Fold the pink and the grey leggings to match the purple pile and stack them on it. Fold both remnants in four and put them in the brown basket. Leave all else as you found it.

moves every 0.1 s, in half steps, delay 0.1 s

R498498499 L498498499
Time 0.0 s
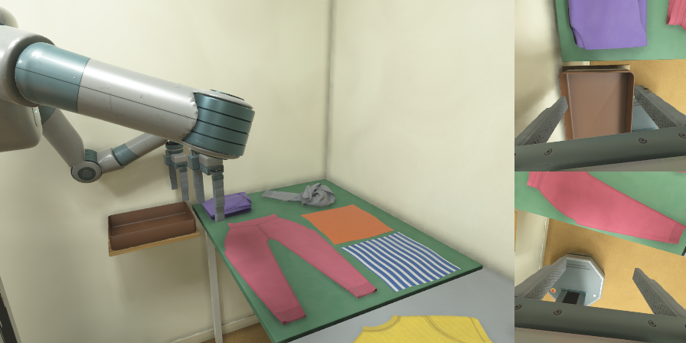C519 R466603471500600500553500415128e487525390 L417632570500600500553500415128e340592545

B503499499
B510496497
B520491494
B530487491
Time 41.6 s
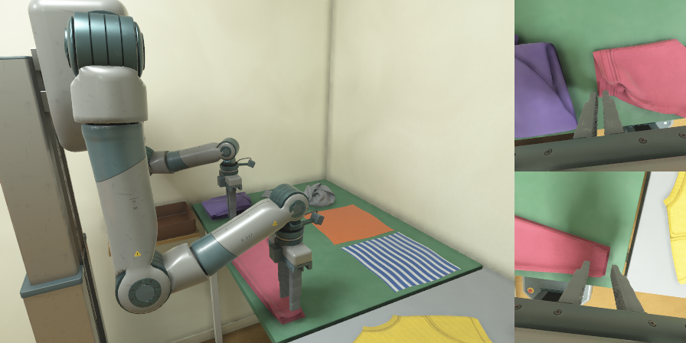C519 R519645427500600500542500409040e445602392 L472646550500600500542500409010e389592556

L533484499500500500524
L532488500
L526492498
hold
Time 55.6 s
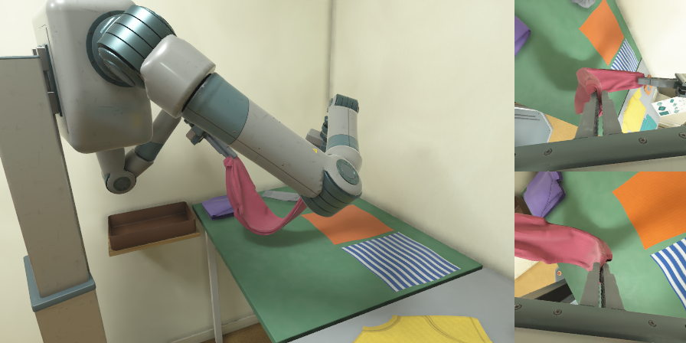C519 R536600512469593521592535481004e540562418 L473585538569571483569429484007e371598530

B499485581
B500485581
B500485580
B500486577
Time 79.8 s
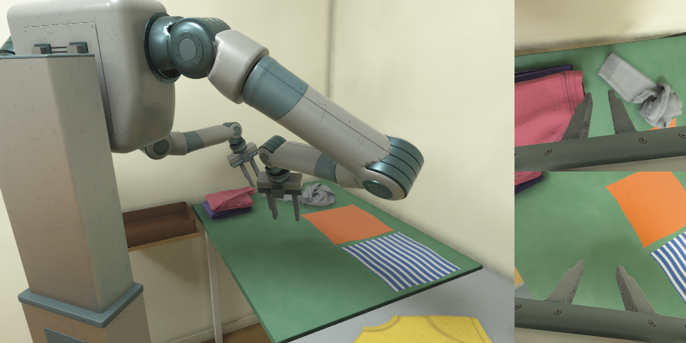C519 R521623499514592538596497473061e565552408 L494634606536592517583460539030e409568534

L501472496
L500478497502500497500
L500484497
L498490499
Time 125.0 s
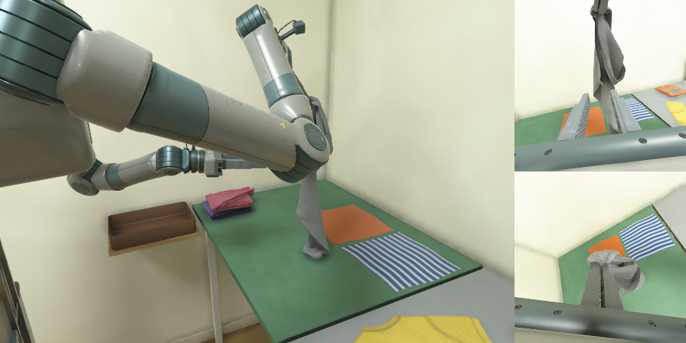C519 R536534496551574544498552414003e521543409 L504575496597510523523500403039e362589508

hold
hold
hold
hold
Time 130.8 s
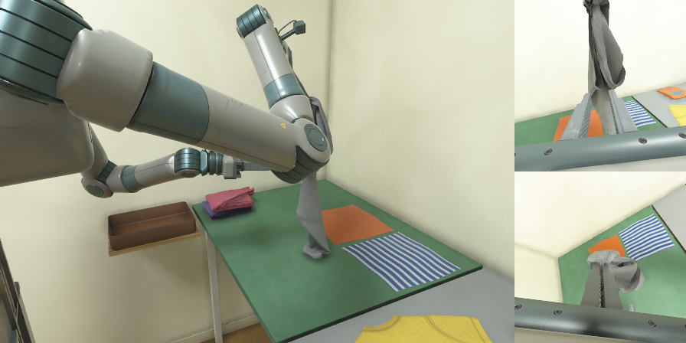C519 R536534496551574544498552414003e521543409 L517577495597510524524500403033e375591505

L528500502500480500500e547522450
L531500505500476500500
L534498507500476500500
L533498509500482500500
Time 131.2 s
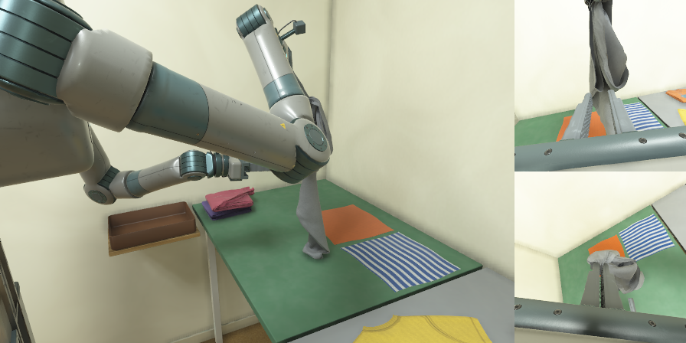C519 R536534496551574544498552414003e521543409 L522577496594510533534500406030e382595496

L532498510500488500500
R497496498 L530498513
L530498513
L530500513
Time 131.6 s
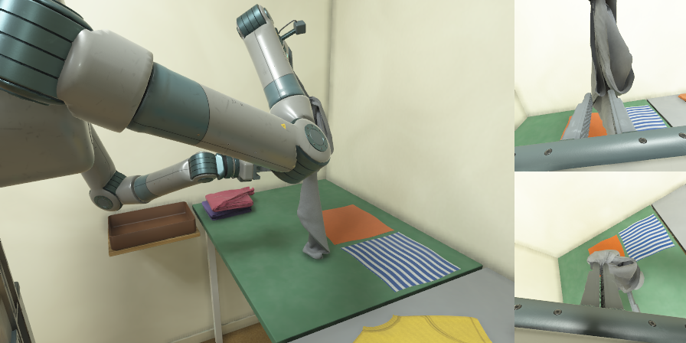C519 R536534496551574544498552414003e521543409 L527577498591510540540500408030e388595493

L526500511
L523498509
L517498507
L510498502
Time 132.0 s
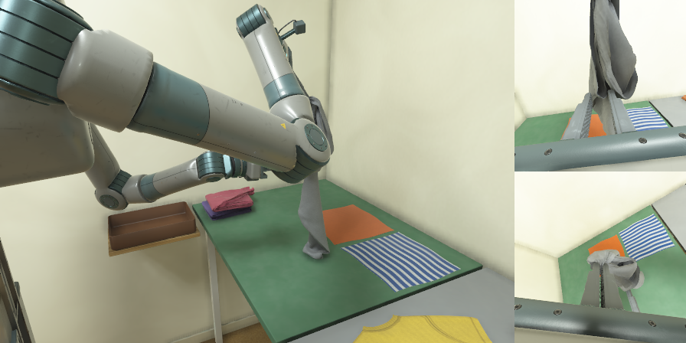C519 R536534496551574544498552414003e521543409 L531577500591510540540500408030e391594493

hold
hold
hold
hold
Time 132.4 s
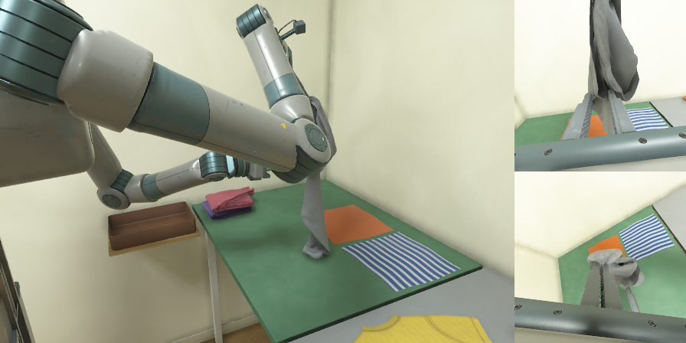C519 R536534496551574544498552414003e521543409 L532577500591510540540500408030e392594493

hold
hold
hold
hold
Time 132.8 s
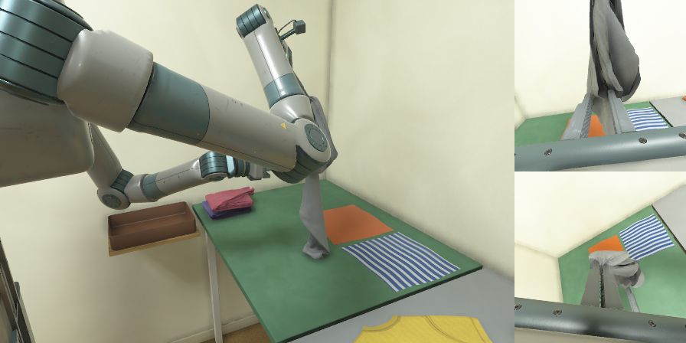C519 R536534496551574544498552414003e521543409 L533577500591510540540500408030e392594493

hold
hold
hold
L498498499
hold
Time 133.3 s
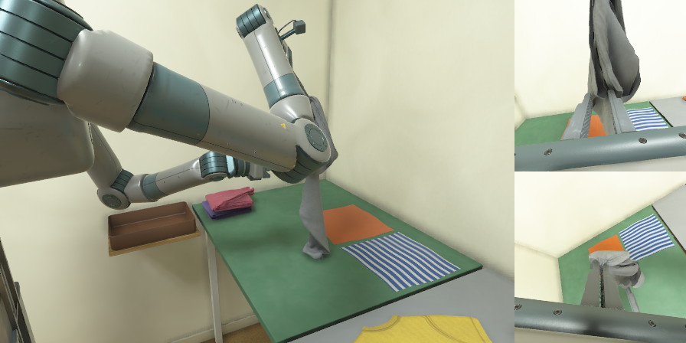C519 R536534496551574544498552414003e521543409 L532577500591510540540500408030e392594493

hold
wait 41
L494502498
L488506496
L483510496
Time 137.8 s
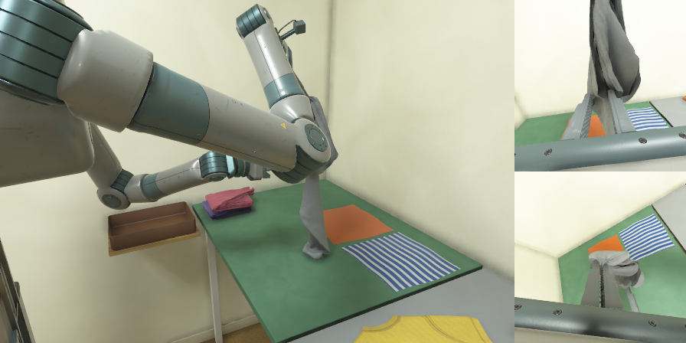C519 R536534496551574544498552414003e521543409 L532578500591510540540500408030e391594493

L482514495e486502500
L486512495
L491510496
L497506498
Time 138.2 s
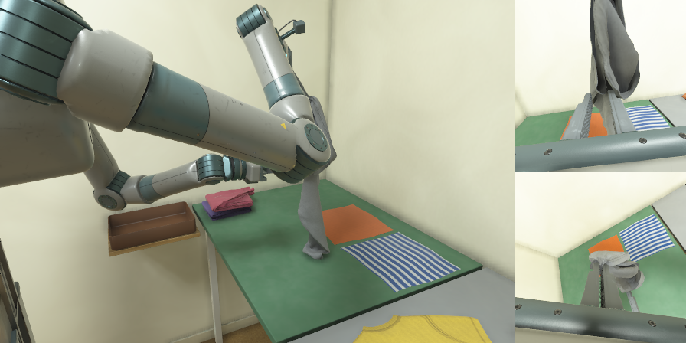C519 R536534496551574544498552414003e521543409 L530580500591510540540500408030e388595493

L503502500
L508500503
L514498505
L515498506
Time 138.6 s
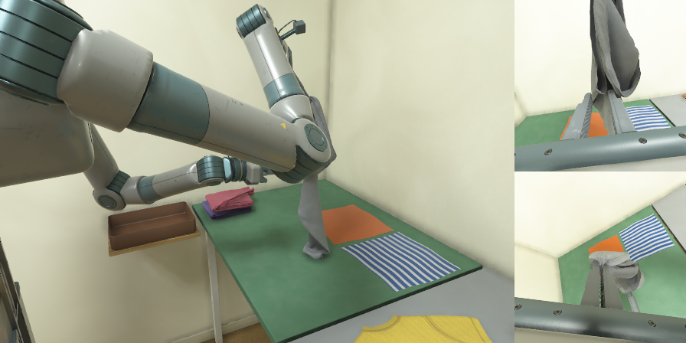C519 R536534496551574544498552414003e521543409 L531580501591510540540500408030e389595493

L514498505
L509498504
hold
hold
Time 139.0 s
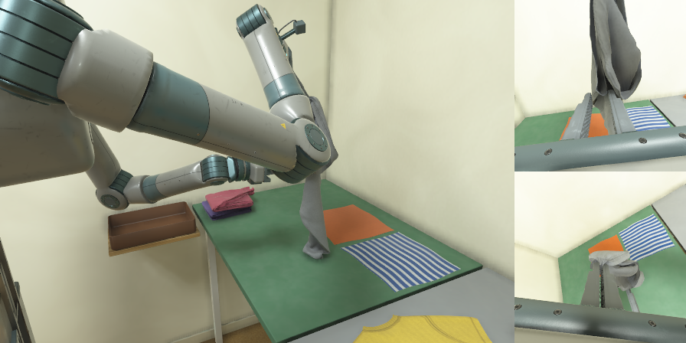C519 R536534496551574544498552414003e521543409 L533580501591510540540500408030e391594493

hold
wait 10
L503496500500500500497
L507496500500500500493
L510492500
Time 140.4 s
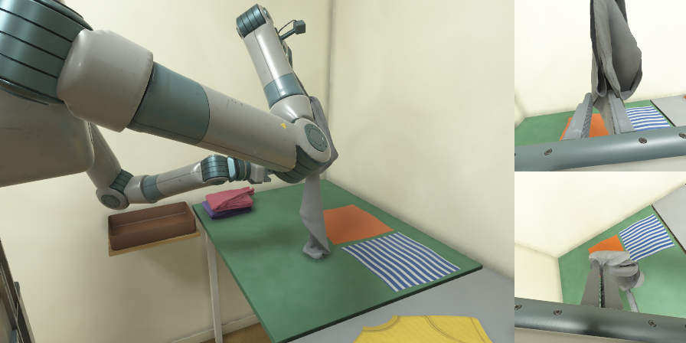C519 R536534496551574544498552414003e521543409 L533580502591510540540500408023e391594493

L510490500500500500496
L508488499
L506486499500500500495
L503488500
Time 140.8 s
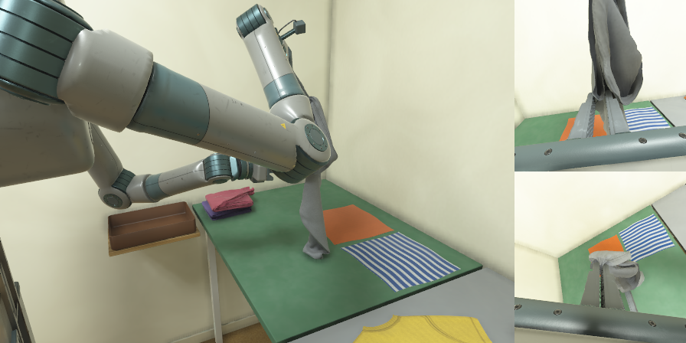C519 R536534496551574544498552414003e521543409 L535579502591510540540500408014e393594493

L500488500
hold
hold
hold
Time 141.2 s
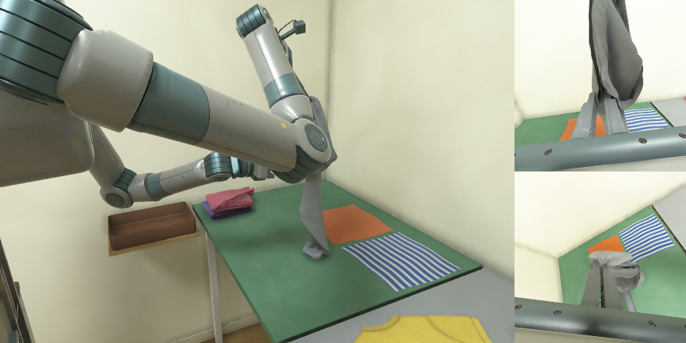C519 R536534496551574544498552414003e521543409 L535578502591510540540500408014e394594494

L500498497500500500493
L500498497500500500493
hold
L497498498500500500495
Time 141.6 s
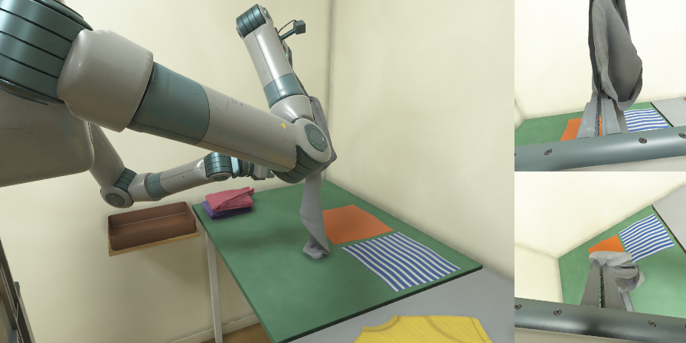C519 R536534496551574544498552414003e521543409 L535578502591510540540500408005e394594494

hold
hold
L498498499
hold
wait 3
